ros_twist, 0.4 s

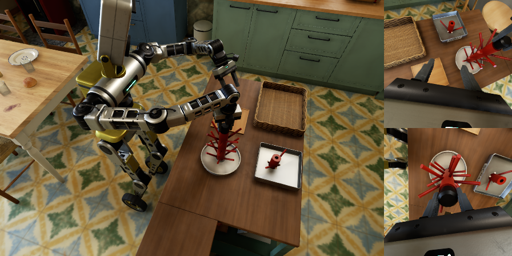R 554 35 277, 0 0 -100, 83 56 0, 41. L 513 255 320, 56 -27 -78, -44 -90 0, 64. Base. Camera 690 -628 1119, -26 56 -78, 92 39 -2

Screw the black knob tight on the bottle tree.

right_twist: {linear: {x: 0.000, y: 0.000, z: 0.000}, angular: {x: 0.00, y: 0.00, z: -2.10}}
right_gripper: {position: 0.032}
left_twist: {linear: {x: 0.000, y: 0.000, z: 0.000}, angular: {x: 0.00, y: 0.00, z: 0.00}}
left_gripper: {position: 0.064}
cmd_vel: {linear: {x: 0.000, y: 0.000}, angular: {z: 0.000}}
